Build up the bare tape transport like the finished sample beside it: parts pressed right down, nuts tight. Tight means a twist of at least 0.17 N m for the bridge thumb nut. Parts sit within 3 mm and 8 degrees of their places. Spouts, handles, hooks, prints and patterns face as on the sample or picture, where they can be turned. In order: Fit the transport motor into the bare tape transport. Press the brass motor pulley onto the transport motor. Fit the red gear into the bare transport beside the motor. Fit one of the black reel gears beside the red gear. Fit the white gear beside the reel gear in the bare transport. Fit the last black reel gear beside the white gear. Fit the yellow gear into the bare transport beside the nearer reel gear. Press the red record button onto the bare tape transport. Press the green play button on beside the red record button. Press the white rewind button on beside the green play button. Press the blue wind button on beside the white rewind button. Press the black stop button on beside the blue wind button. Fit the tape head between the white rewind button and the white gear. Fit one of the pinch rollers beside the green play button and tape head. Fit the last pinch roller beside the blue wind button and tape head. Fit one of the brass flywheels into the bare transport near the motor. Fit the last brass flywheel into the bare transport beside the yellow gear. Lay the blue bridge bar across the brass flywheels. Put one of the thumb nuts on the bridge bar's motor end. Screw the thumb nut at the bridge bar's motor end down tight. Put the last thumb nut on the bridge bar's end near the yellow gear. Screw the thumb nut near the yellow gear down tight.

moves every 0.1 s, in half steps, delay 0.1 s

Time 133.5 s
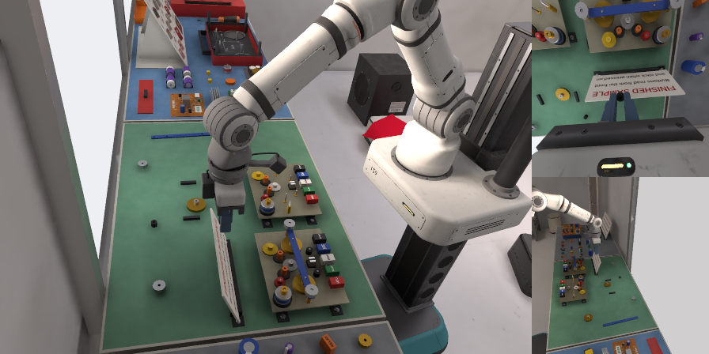C539 R493649397500600499520500402012e562545441

R564504586
R564508586
R563516584
R563524584
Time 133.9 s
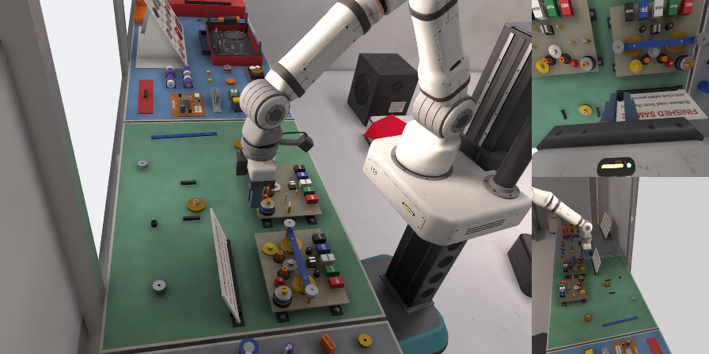C539 R507650416500600500520500402012e572534452

R563530584
R563534584
R560536583
R559536579
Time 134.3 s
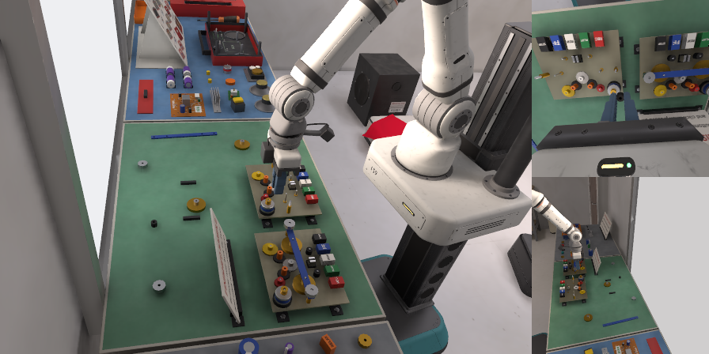C539 R520656434500600500519500402012e578529460

R551536567
R540534552
R525530533
R512526519
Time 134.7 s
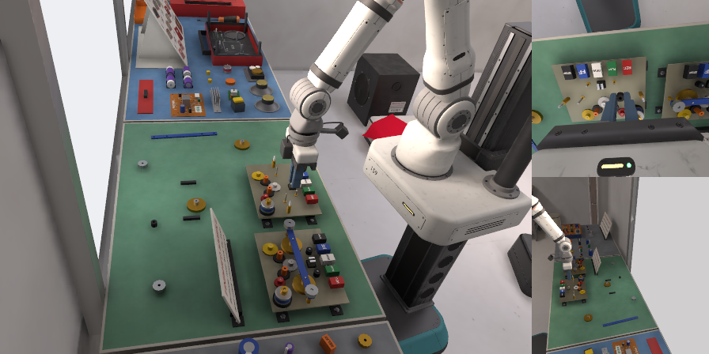C539 R530663448500600500519500402012e580527465

R506518508
R502512504
hold
hold
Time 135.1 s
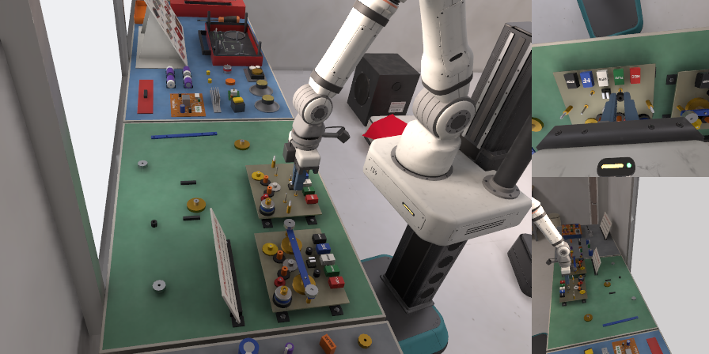C539 R533668452500600500519500402012e577529465

R499500498
hold
hold
R500502500
R502506499
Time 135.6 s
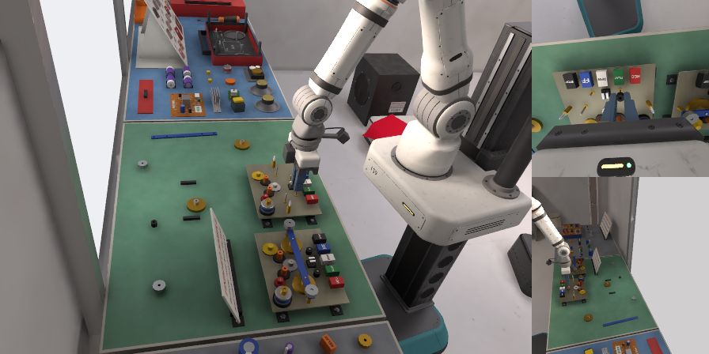C539 R533669452500600500519500402012e577529465

R502508499
R500510500
R501510502
R500510500
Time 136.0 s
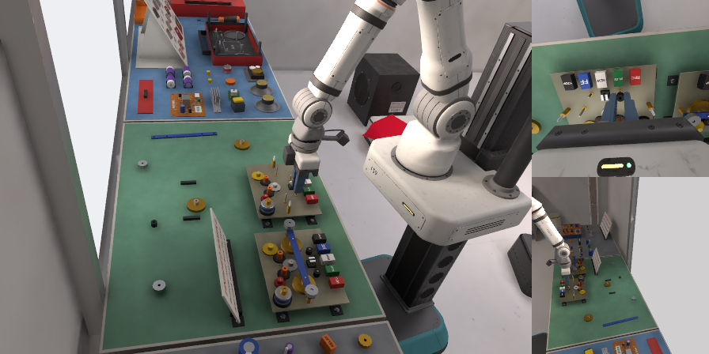C539 R533670452500600500519500402012e575530465

R500512500
R500510500
R500510500
R500510500500500500510
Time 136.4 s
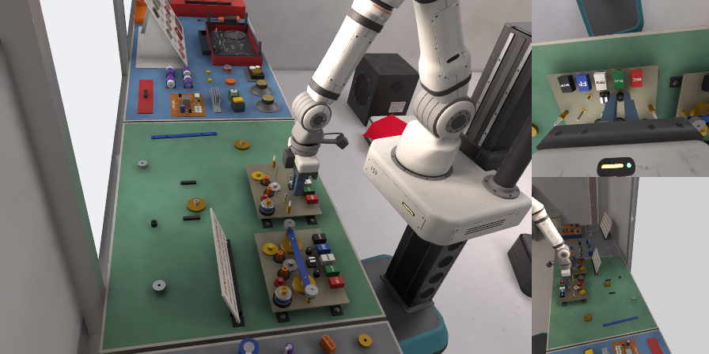C539 R533673452500600500519500402012e573531464

R500506500500500500509
hold
hold
hold
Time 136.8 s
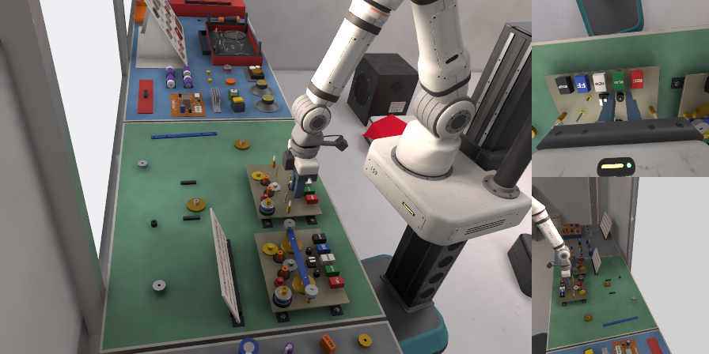C539 R533674452500600500519500402021e572531464

hold
R500488500
R500478500
R496466500
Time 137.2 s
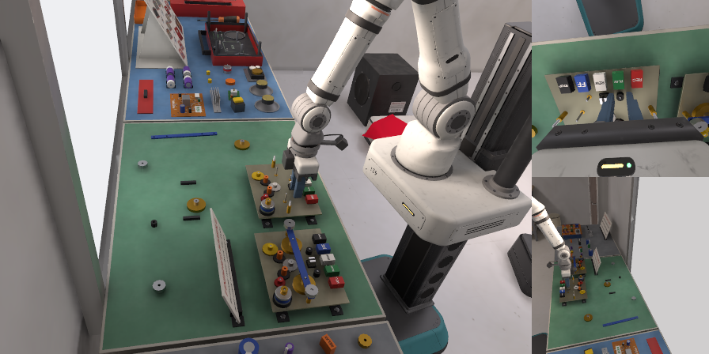C539 R533672452500600500519500402021e573531464

R488460497500500500506
R469464489
R451472482
R428484475
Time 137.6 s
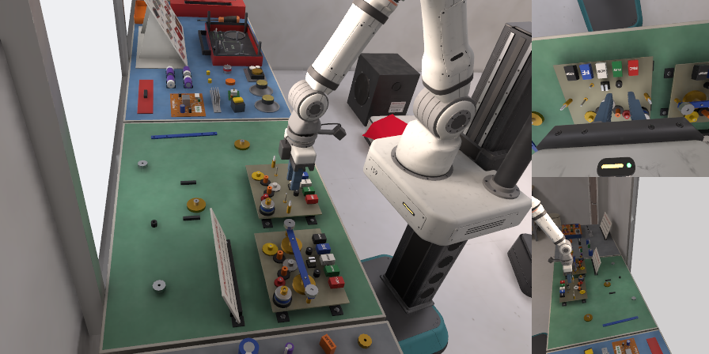C539 R528665450500600500519500402027e578528465

R411496471
R401502467
R398502466
R398504466
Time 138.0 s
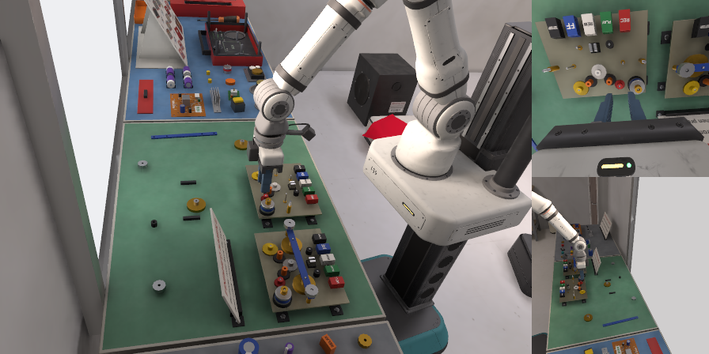C539 R509664443500600500519500402027e569534462

R398508466
R397514464
R397516464
R398516466
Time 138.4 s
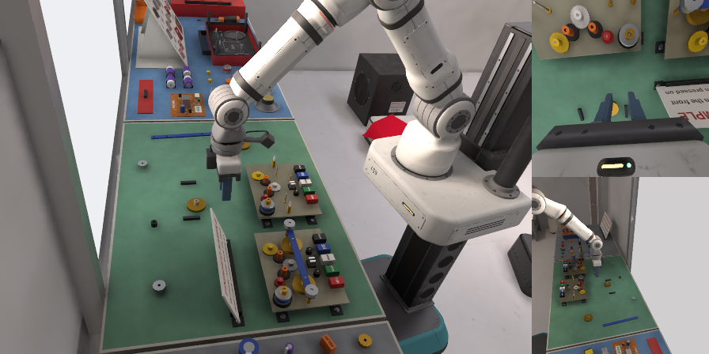C539 R486666436500600500519500402027e555544458

R398518466
R398518466
R401518467
R413518470
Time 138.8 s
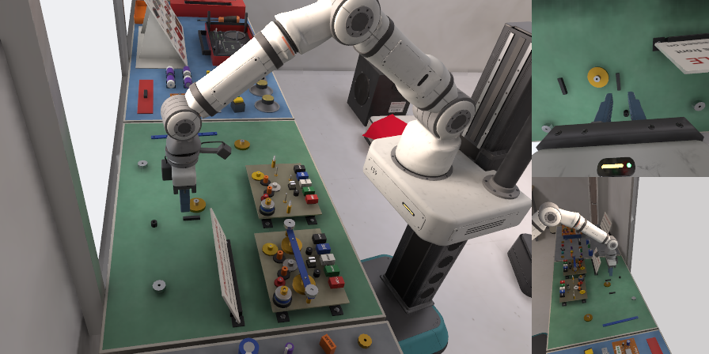C539 R464670428501600500519500402027e541560453

R428518475
R452514484
R473512492
R488506499
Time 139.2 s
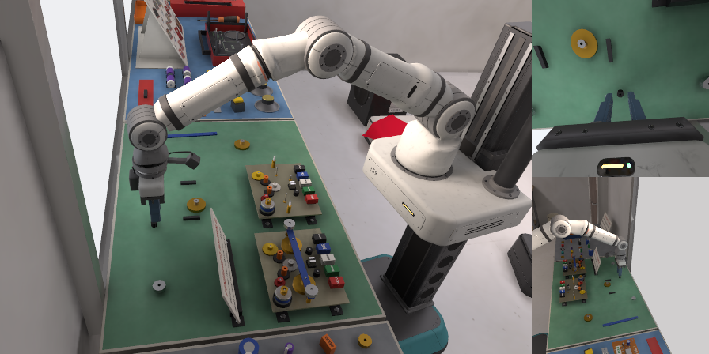C539 R451674423500600500520500402027e532577450

R496504500
hold
hold
hold
hold
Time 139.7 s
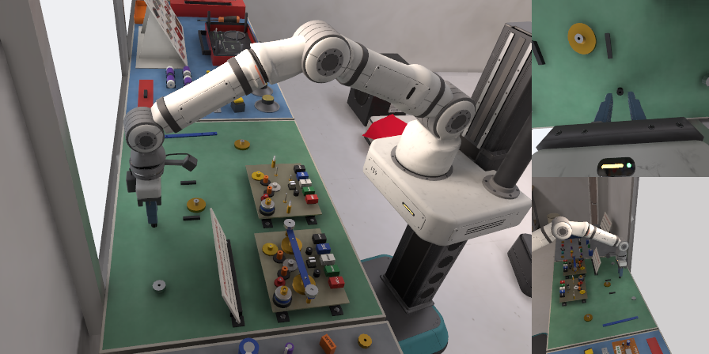C539 R450674423500600500520500402027e531579450

R502506499
R502512499
R502516499
R501520502
R501520502
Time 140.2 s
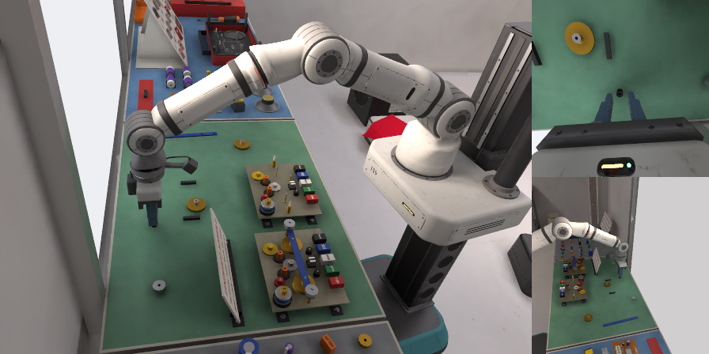C539 R450677423500600500520500402027e531580449

R500518500
R500512500
R500506500
R500502500
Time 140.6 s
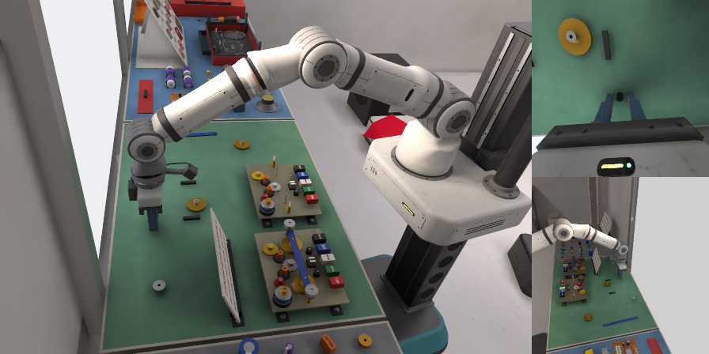C539 R450681423500600500520500402027e530582449

R502500499500500500473
hold
hold
hold
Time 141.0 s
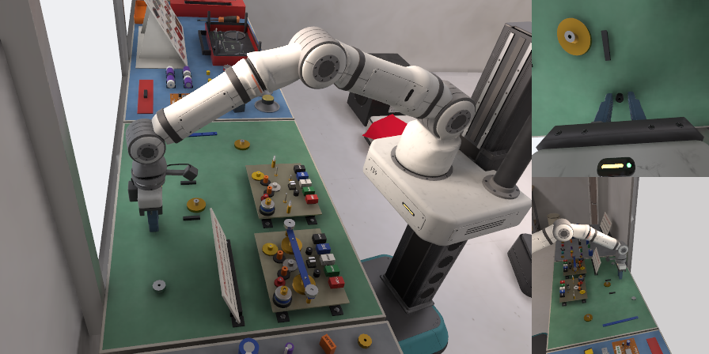C539 R450681423500600500520500402026e530582449

hold
hold
hold
hold
R503488503
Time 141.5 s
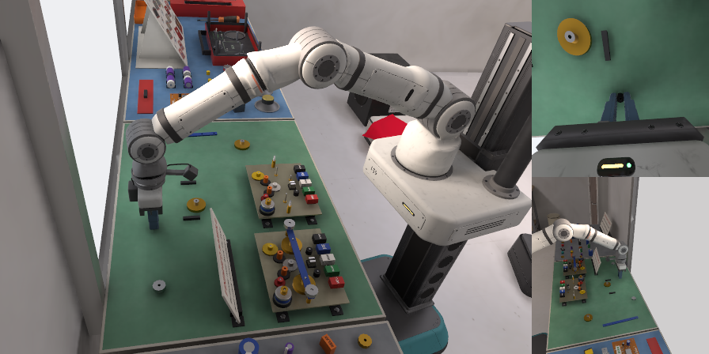C539 R450681423500600500520500402012e530582449

R509476505
R523462512
R539452520
R557446532
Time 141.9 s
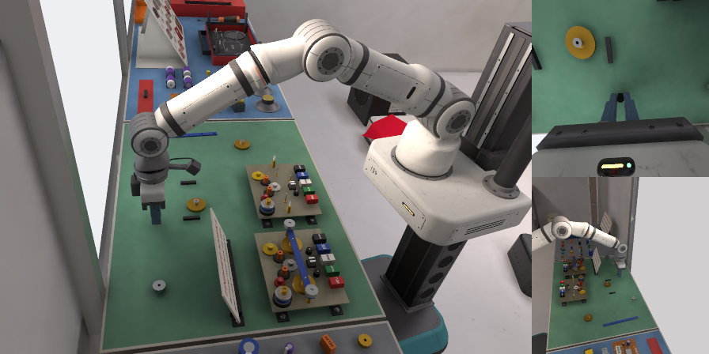C539 R452676424500600500520500402012e532577450

R574450540
R585464546
R591478548
R591490550
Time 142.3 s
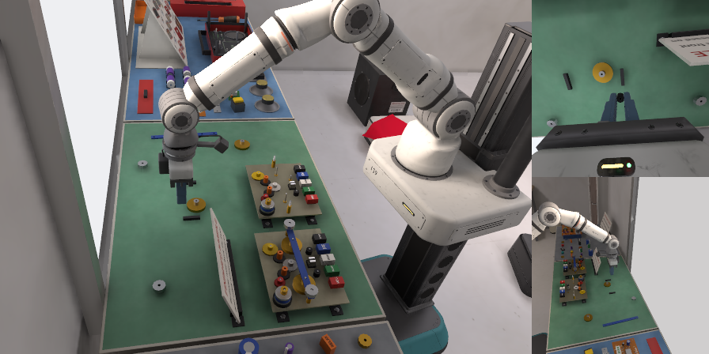C539 R467666433499600500519500402012e543558455

R591498550
R593500549
R593500549
R593498549
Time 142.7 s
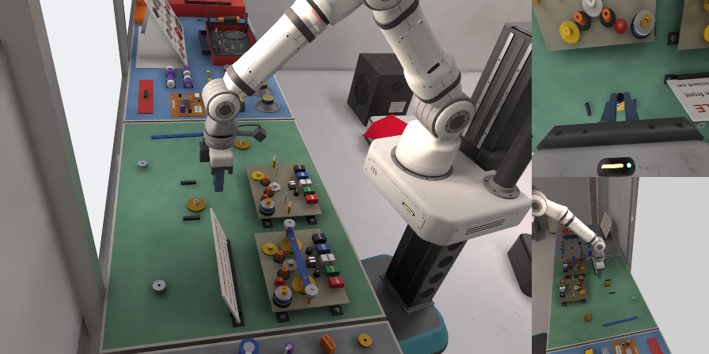C539 R487665443499600500519500402012e554544461

R591498548
R591500548
R591500548
R588500547
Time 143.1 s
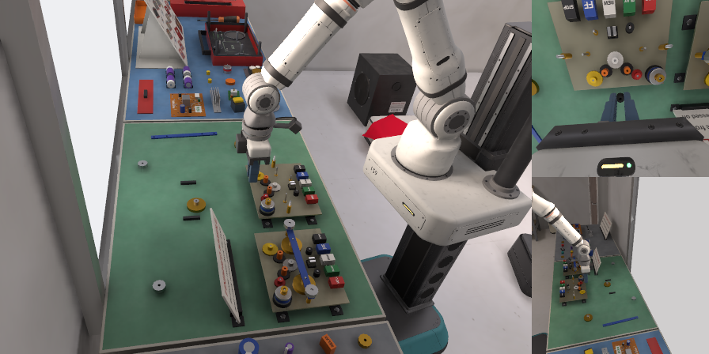C539 R507665454499600500520500402012e566535467

R585500546
R571502539
R557506530
R536512517
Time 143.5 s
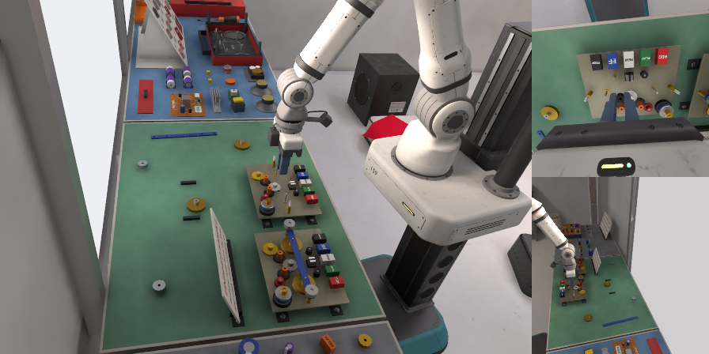C539 R525665464499600500519500402012e576529472

R519514509
R509512505
R501510502
hold
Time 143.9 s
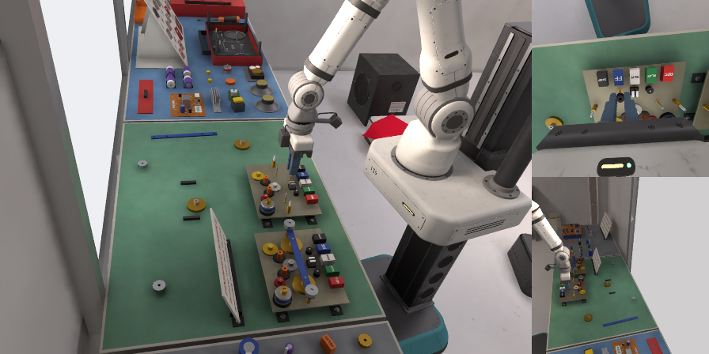C539 R530668467500600500519500402012e576528472

hold
hold
hold
R500502500
R503504501
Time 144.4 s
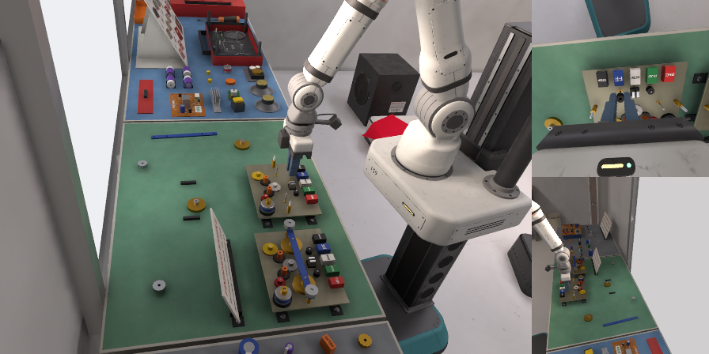C539 R530669467500600500519500402012e576529472

R503506501
R501508502
R500510500
R500510500
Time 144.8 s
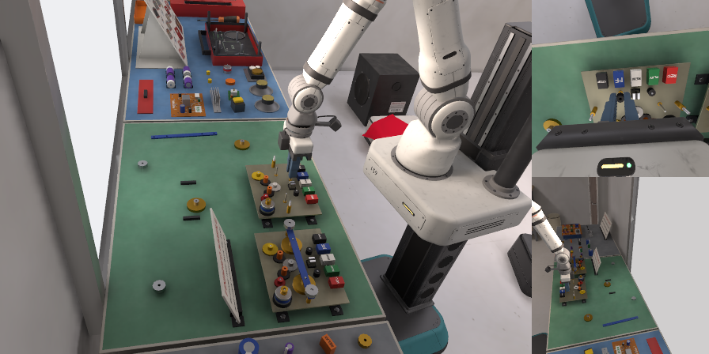C539 R530670467500600500519500402012e574529472

R500510500
R500510500
R500512500
R500512500
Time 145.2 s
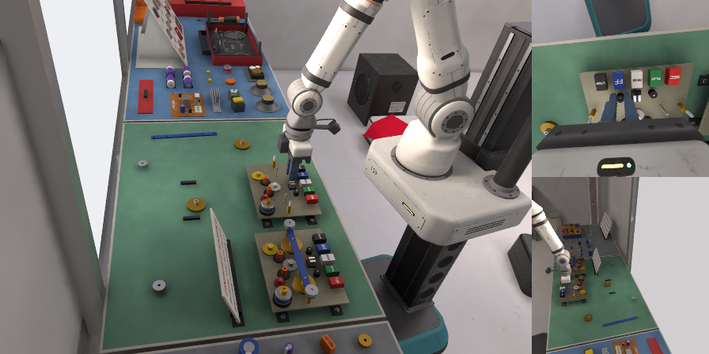C539 R530673467500600500519500402012e572530472

R500508500500500500510
R500502500500500500509
hold
hold
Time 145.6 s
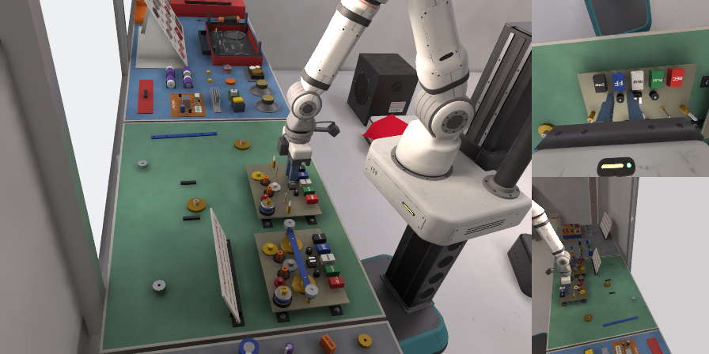C539 R530674467500600500519500402021e570531472

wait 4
R500490500
R499478498
R489466496
R479460492500500500505
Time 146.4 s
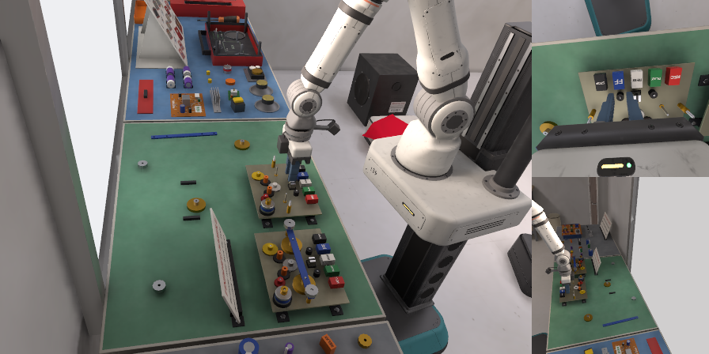C539 R530672467500600500519500402021e573530472

R458460483
R439468474
R420482467
R410496463
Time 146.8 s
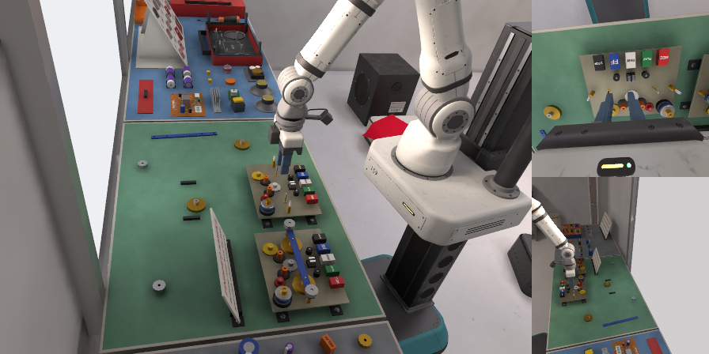C539 R522664463500600500519500402026e575529471

R406500460
R406502460
R406506460
R404512461
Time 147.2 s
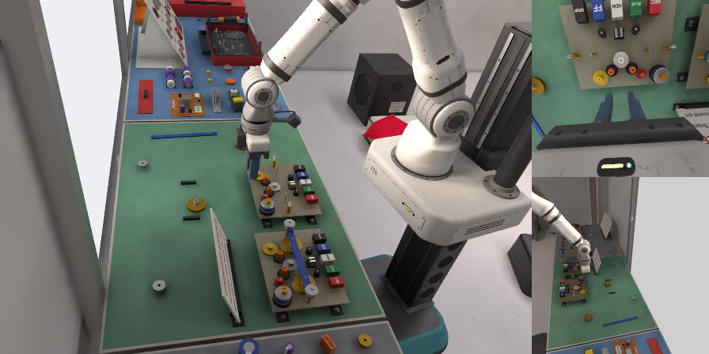C539 R502663454500600500520500402026e564536467

R406518460
R412522462
R425524469
R439526476
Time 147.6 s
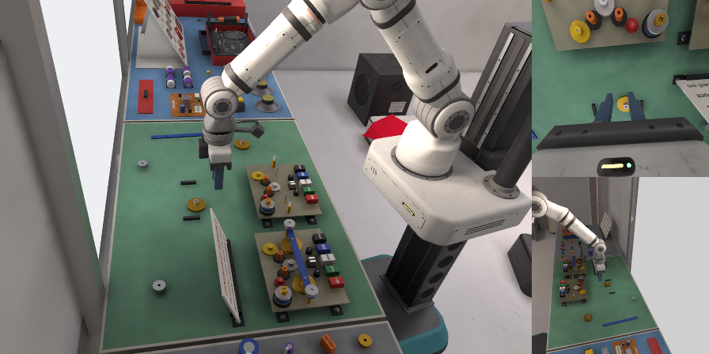C539 R481667446501600500520500402026e550548462

R461526485
R478524490
R491516495
R497510499
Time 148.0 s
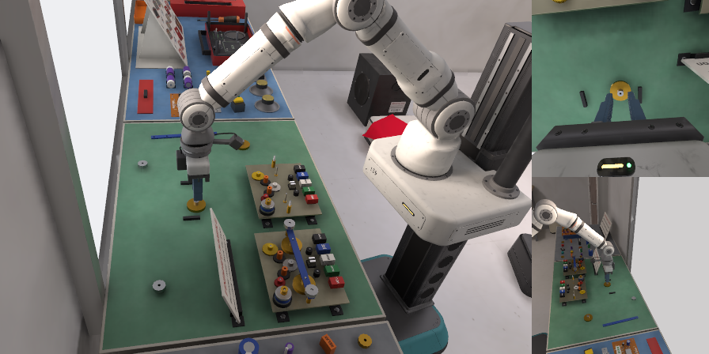C539 R472673442500600500520500402026e543556459

hold
hold
hold
hold
R503504501
